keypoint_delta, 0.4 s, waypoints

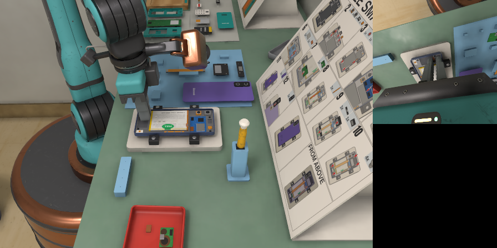R -103 466 572, 9 99 5, 1 -5 100, 8. Camera 1364, -2 66 75, 100 3 0

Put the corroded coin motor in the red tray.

R500500497499500507499500494
